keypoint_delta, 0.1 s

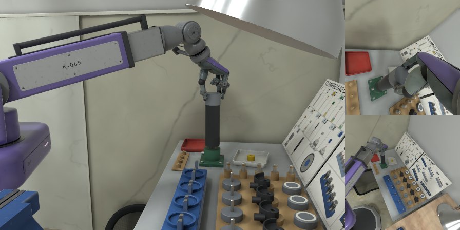R 131 167 1090, 0 100 0, 85 0 52, 46, tips 15 19 122, 23 80 123, 6 79 123, -8 28 69, -17 31 59. Camera 392, 0 21 98, 100 1 0

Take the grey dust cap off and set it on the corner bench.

R500499500513500508488500492t501516496i499493500m500490498r500500496l500501499
